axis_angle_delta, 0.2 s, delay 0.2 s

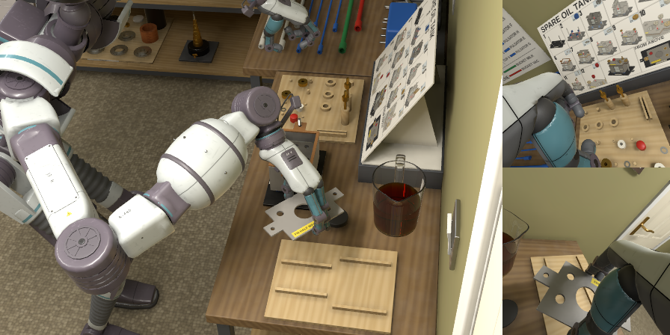R 735 -301 1012, 4 -1 -100, 71 -70 3, 99, tips 22 0 154, 30 120 157, 6 119 154. L 623 215 1055, 0 0 -100, -94 -35 0, 27, tips 24 -24 134, 25 -89 135, 9 -54 93. Base. Camera 934 -1412 2238, -19 69 -70, 98 20 -7

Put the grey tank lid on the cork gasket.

right position: -0.8 3.2 0.0; rotation: -0.03 0.01 -1.00 17.4; gripper: 8.5; thumb: 0.0 1.9 0.1; index: 0.0 -0.8 0.2; middle: 0.0 -1.2 0.0
left position: 0.0 0.0 0.0; rotation: -0.89 -0.44 -0.11 0.1; gripper: 1.1; thumb: 0.0 -1.1 -0.1; index: 0.1 1.1 0.0; middle: 0.0 0.0 0.0
base: 0.0 0.0 0.0
